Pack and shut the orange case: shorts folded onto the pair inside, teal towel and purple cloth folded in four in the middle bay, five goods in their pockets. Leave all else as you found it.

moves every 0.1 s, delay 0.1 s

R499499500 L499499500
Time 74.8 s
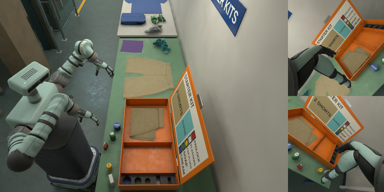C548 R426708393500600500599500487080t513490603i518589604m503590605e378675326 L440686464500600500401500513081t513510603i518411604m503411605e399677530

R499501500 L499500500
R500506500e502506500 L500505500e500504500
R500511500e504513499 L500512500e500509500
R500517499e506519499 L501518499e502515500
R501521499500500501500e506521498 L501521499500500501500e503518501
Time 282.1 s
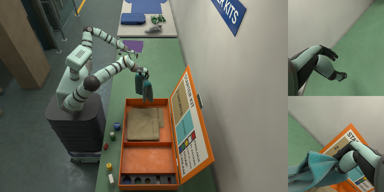C548 R504720496521598500598479500004t502524603i518537604m503544608e428676435 L476770624526596500404526499050t513492604i518429605m503429605e381693616

B500430499
B501431500
B501432500
B500433500
B500436499
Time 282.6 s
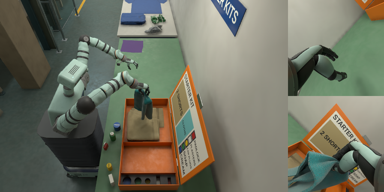C548 R505720453521598500598479500004t502524603i518537604m503544608e428676396 L477770581526596500404526499050t513492604i518429605m503429605e382694578

B500439499
B501444500
B501449500
B500454499
B500460500
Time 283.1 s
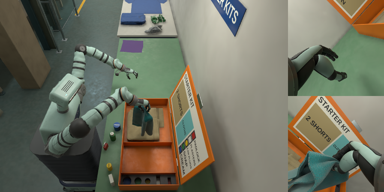C548 R505720423521598500598479500004t502524603i518537604m503544608e428676363 L477769551526596501404526500050t513492604i518429605m503429605e382694545

B500467500
B500474500
B500481500
B500489500
B500496500
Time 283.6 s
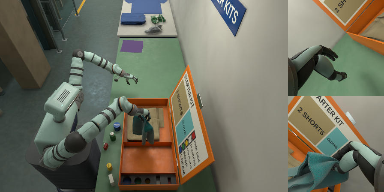C548 R505720405521598500598479500004t502524603i518537604m503544608e428676346 L477769533526596501404526500050t513492604i518429605m503429605e382694528

hold
hold
hold
hold
hold
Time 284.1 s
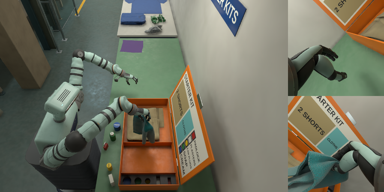C548 R505720406521598500598479500004t502524603i518537604m503544608e428676345 L477770534526596500404526500050t513492604i518429605m503429605e382694527

hold
hold
hold
hold
R503498491500502500500
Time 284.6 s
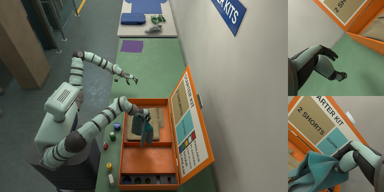C548 R505720406521598500598479500004t502524603i518537604m503544608e428676345 L477770533526596500404526500050t513492604i518429605m503429605e382694527

R508498483500504500500
R511499480500504501500
R511500480500504501500
R512500480500505500500
R513499481500506500500
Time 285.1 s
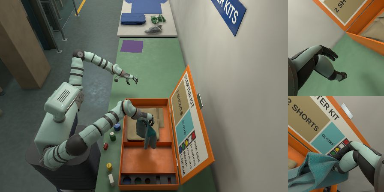C548 R511720397520598499598480493003t501524603i518537603m503544608e429677342 L477770533526596500404526500050t513492604i518429605m503429605e382694527

R514500481500506500500
R515500481500505500500
R516500482500506501500
R516501483500506501500
R517502486501506500500
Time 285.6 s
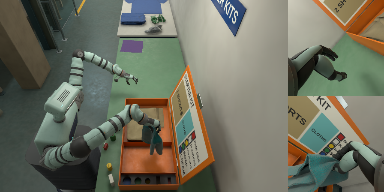C548 R520721387518598497597482482003t501524603i518536603m503544608e433681342 L477770533526596500404526500050t513492604i518429605m503429605e382694527

R518503488501507501500
R520505489500507502500
R523509490500506502500
R524514491501506502500
R521519493501506503500
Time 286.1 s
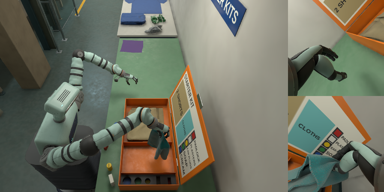C548 R531725382514599496595485471003t500524603i517536603m503544608e440688347 L477770533526596500404526500050t513492604i518429605m503429605e382694527

R514521495501505502500
R507522497501504501500i496477484
R502525498e506510505
R499527499
R498526499
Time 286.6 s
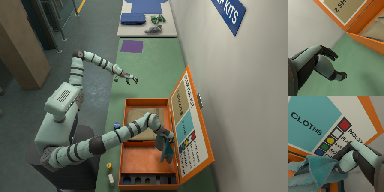C548 R538738380510599496592489463002t499524603i517535603m503543607e446698352 L477770533526596500404526500050t513492604i518429605m503429605e382694527

R497525499499499499500
R491522499498497495500
R483518499497496492500
R477514499497496491500e493490483
R475512499498495492500e495495480
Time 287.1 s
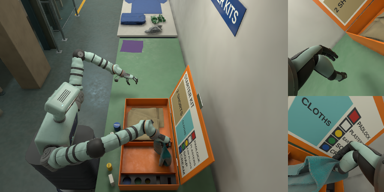C548 R534753380519598493593480468002t499524603i517535603m503544608e445696348 L477770533526596500404526500050t513492604i518429605m503429605e382694527

R477510499498495492500t518544477e496497482
R479508499498496493500
R479507500498496494500
R479506499498495494500e497500488
R480503499499496494500e499504484
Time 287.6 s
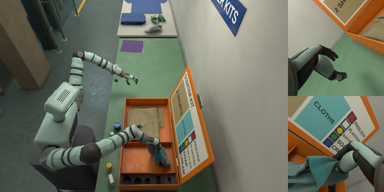C548 R523758380533594492591466476003t500525603i517536603m503544608e442692339 L477770533526596500404526500050t513492604i518429605m503429605e382694527

R482502498499497495500e499503488
R489500499499498497500
hold
hold
R499499499
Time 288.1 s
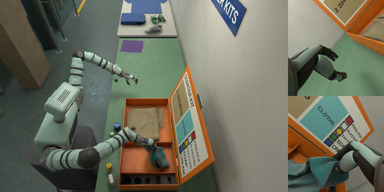C548 R517759380540591492589459482003t500525603i517536603m503545608e440692334 L477770533526596500404526500050t513492604i518429605m503429605e382694527

hold
hold
hold
hold
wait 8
R491500499500499499500
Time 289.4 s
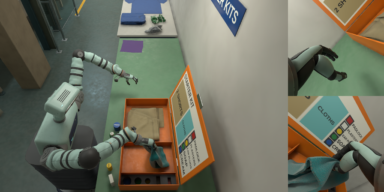C548 R517760380540591492590460481003t500525603i517536603m503545608e441692334 L477770533526596500404526500050t513492604i518429605m503429605e382694527

R484502499500498498500
R482504499500497498500
R481505499
R480507499500498499500e501505493
R480508499499497498500e503510489
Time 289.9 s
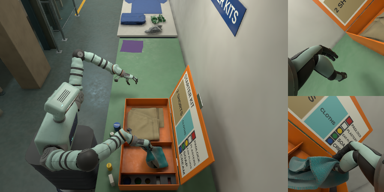C548 R510762380542591493589458484003t500525603i518536603m503545609e439691332 L477770533526596500404526500050t513492604i518429605m503429605e382694527

R480509499499497498500e503509490
R480511499500497499500e504511491
R480512499501497502500e504514488
R481514498501497505500e502510489
R482516498500497506500e502508493
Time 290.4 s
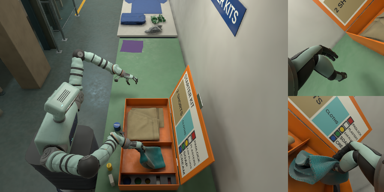C548 R499768380543590495589457489003t500525603i518537604m503545609e441697326 L477770533526596500404526500050t513492604i518429605m503429605e382694527

R482518498500496507500e502508494
R484519499501496508500e502507495
R486518499501497508500
R487519498501498509500
R488519499501498510500
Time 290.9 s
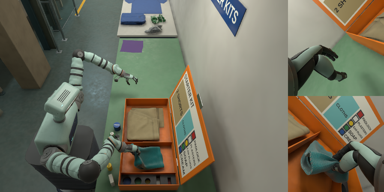C548 R490779380531595498595469494003t501525603i518537604m503545608e442700323 L477770533526596500404526500050t513492604i518429605m503429605e382694527

R490518499501498509500
R492518499500497509500t517544476
R493517499500497508500
R494516499500498507500
R496515499501498506500
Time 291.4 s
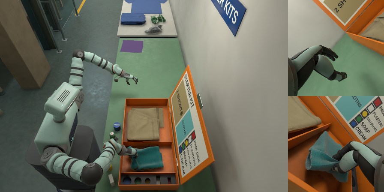C548 R485790380514599500599486498003t501524603i517536603m503544608e443705321 L477770533526596500404526500050t513492604i518429605m503429605e382694527

R497514499501497505500
R498507499500498503500e502502502
R499501499
hold
hold
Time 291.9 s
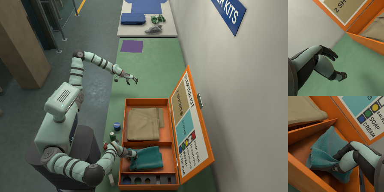C548 R484796380507600500600493501003t501524603i517536603m503544608e445708322 L477770533526596500404526500050t513492604i518429605m503429605e382694527

R498499500t516544477m502480487
R497498500500500501500t514534487i498489493m501490493
R495494500t512508499i500513502m500513500
R494489499500500502500t512487502i501530503m500524498
R495487499t513481502i501533501
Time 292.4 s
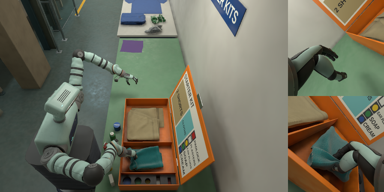C548 R482795380506600500600494501009t502525603i518543605m504551608e444707322 L477770533526596500404526500050t513492604i518429605m503429605e382694527

R496487499t511480500i499528498m500520496
R497486499t504489499i499514498m500509498
R497485499500500501500t500498499i499503499m500503499
R497485499i500497501
R498484499
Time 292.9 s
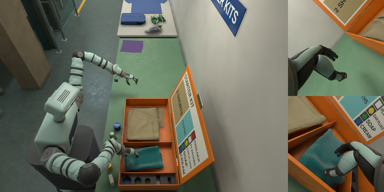C548 R481789380504600500600496501054t515506604i518574605m503572605e441702320 L477770533526596500404526500050t513492604i518429605m503429605e382694527

R498484499t499501500
R498484499500500501500i500499500
R497484499
R497484499
R497484498
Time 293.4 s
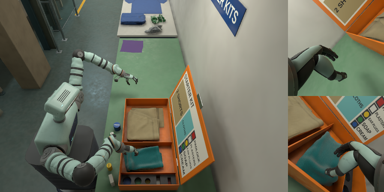C548 R480780380503600500600497501050t513508604i518570605m503571605e437697319 L477770533526596500404526500050t513492604i518429605m503429605e382694527

R497484497500500501500
R497484496
R496485495
R496485494500500501500e491492496
R497485493
